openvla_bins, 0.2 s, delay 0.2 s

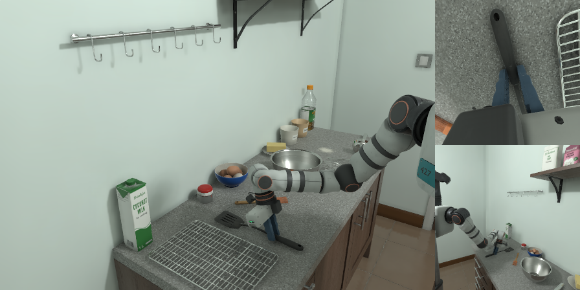R 192 294 1133, 27 95 18, -60 31 -74, 19. Camera 721, -3 -93 -38

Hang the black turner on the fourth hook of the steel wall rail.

128 122 126 128 128 128 0
